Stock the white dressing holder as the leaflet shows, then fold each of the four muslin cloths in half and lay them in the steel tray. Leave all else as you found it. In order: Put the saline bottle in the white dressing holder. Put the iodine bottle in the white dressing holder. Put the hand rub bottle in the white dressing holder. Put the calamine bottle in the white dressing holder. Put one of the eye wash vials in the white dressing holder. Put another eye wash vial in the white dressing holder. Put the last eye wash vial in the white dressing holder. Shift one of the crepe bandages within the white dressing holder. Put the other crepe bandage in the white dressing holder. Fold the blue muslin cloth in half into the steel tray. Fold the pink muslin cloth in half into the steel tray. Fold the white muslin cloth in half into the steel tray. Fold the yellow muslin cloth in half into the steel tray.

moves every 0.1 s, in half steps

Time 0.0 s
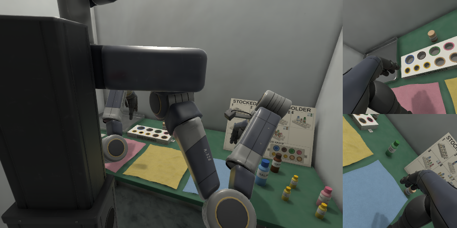C522 R564593393500600500500500600096t515488623i521606624m504606625r487607622l472604602e529585317 L453588465500600500501500400096t515512623i521394624m504394625r487393622l472396602e449591385

R499498499 L499500499
E509500
E533499
E566499
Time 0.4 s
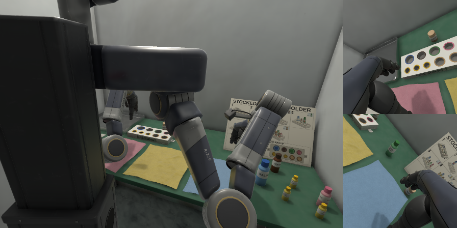C522 R564592393500600500500500600096t515488623i521606624m504606625r487607622l472604602e529584317 L453588465500600500501500400096t515512623i521394624m504394625r487393622l472396602e449591385

E598498
E622498
E632497
E628497
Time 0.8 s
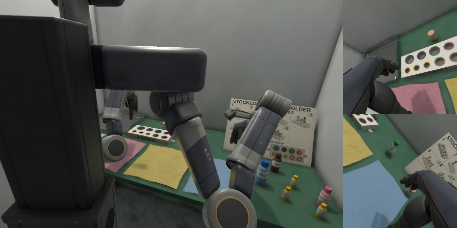C522 R564592393500600500500500600096t515488623i521606624m504606625r487607622l472604602e529584317 L453588465500600500501500400096t515512623i521394624m504394625r487393622l472396602e449591385

L498498499 E608498
E576499
hold
hold
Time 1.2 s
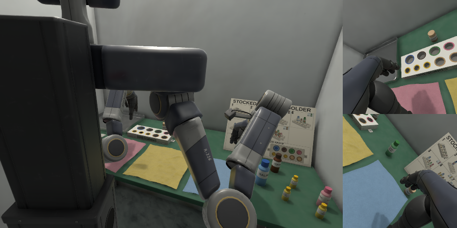C522 R564592393500600500500500600096t515488623i521606624m504606625r487607622l472604602e529584317 L453588465500600500501500400096t515512623i521394624m504394625r487393622l472396602e449591385

hold
hold
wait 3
E495500
E478500
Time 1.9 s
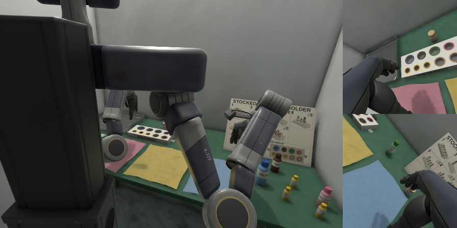C522 R564592393500600500500500600096t515488623i521606624m504606625r487607622l472604602e529584317 L453588465500600500501500400096t515512623i521394624m504394625r487393622l472396602e449591385

E450500
E417500
E388500
E364500
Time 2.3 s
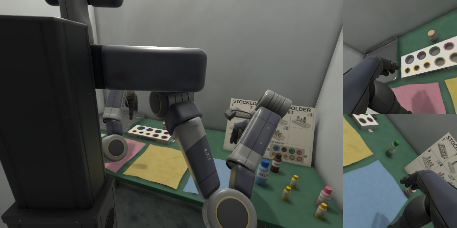C522 R564592393500600500500500600096t515488623i521606624m504606625r487607622l472604602e529584317 L453588465500600500501500400096t515512623i521394624m504394625r487393622l472396602e449591385

E350500
E344500
E348500
E362500
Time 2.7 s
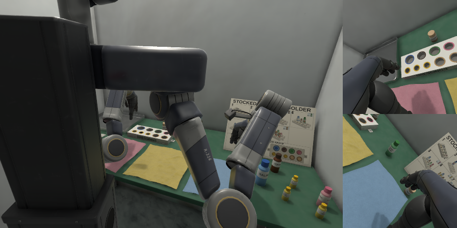C522 R564592393500600500500500600096t515488623i521606624m504606625r487607622l472604602e529584317 L453588465500600500501500400096t515512623i521394624m504394625r487393622l472396602e449591385

E385500
E414500
E448500
hold
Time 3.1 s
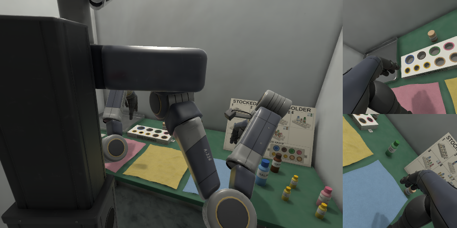C522 R564592393500600500500500600096t515488623i521606624m504606625r487607622l472604602e529584317 L453588465500600500501500400096t515512623i521394624m504394625r487393622l472396602e449591385

hold
hold
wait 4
Rr500499500
Ri501500500m501500500r500482501l500495503
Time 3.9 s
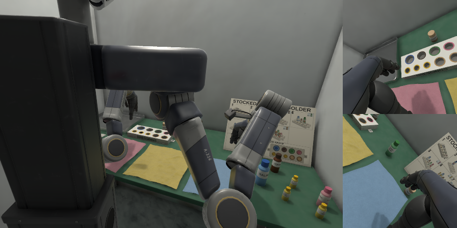C522 R564592393500600500500500600096t515488623i521606624m504606625r487606622l472604602e529584317 L453588465500600500501500400096t515512623i521394624m504394625r487393622l472396602e449591385

Ri502500500r501452490l503467506
Ri502500500m502500500r502438461l507440489
Rr502458450l507444460
Rr501484463l502472455
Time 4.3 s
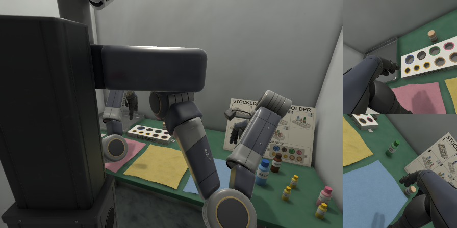C522 R564592393500600500500500600096t515488623i523605624m506606625r489542586l478543590e529584317 L453588465500600500501500400096t515512623i521394624m504394625r487393622l472396602e449591385

Rr501498481l501495473
Rl501501492
R499498497500502500500t500503501i500494501m500497500r500500495l501501495 L494500498
R511480485500512500500t500511501i500485501m500488500 L469500505503512497500
